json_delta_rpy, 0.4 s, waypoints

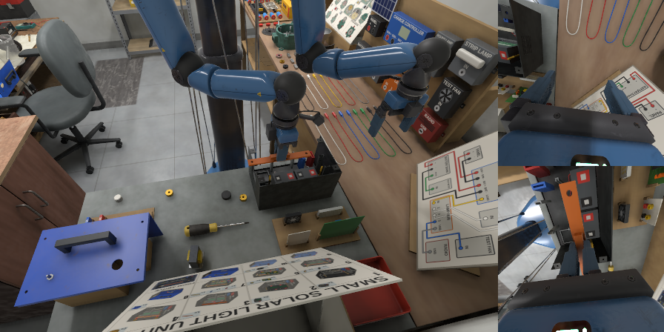R 391 107 189, 0 -1 -100, 100 0 0, 13. L 396 443 232, 0 0 -100, 0 100 0, 94. Base. Camera 861 -78 726, -63 12 -76, 20 98 -1

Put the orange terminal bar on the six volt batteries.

{"right": {"position": {"x": 22.6, "y": 51.0, "z": -31.9}, "rotation": {"roll": 0.5, "pitch": -0.2, "yaw": 0.1}, "grip": 0.00}, "left": {"position": {"x": 0.0, "y": 0.1, "z": -0.1}, "rotation": {"roll": -0.1, "pitch": 0.0, "yaw": 0.0}}, "base": {"forward": 0.0, "left": -0.1, "turn_left": 0.0}}
